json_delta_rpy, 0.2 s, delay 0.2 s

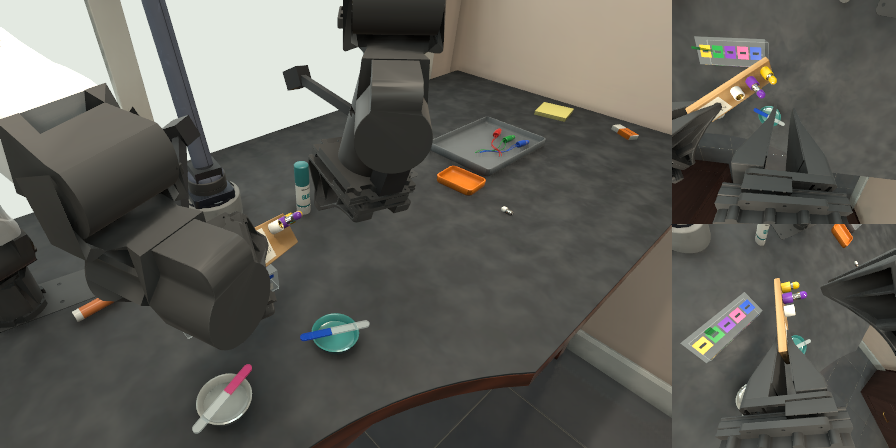R 274 -25 144, -30 65 -70, 44 75 50, 8. L 261 75 157, -20 -13 -97, 3 99 -14, 20. Camera 623 -146 447, -66 43 -61, 54 84 0

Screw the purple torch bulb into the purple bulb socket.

{"right": {"grip": 0.00}, "left": {"position": {"x": -0.5, "y": -0.7, "z": -0.4}, "rotation": {"roll": 0.9, "pitch": 9.4, "yaw": 14.9}}}
